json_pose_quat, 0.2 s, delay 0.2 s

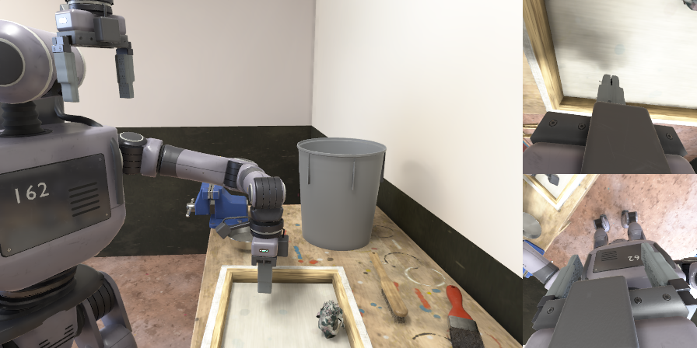R 278 27 460, 0 0 -100, 0 -100 0, 94. L 483 223 56, -2 0 -100, 45 -89 -1, 1. Camera 842 -364 494, -51 82 -27, 85 53 0
{"right": {"position": [0.278, 0.027, 0.460], "rotation": [0.000, 1.000, 0.000, 0.000], "gripper": 0.094}, "left": {"position": [0.483, 0.223, 0.056], "rotation": [0.001, -0.973, -0.232, 0.010], "gripper": 0.001}}

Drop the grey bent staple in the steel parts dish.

{"left": {"position": [0.445, 0.269, 0.084], "rotation": [0.000, -0.973, -0.233, 0.010], "gripper": 0.000}}
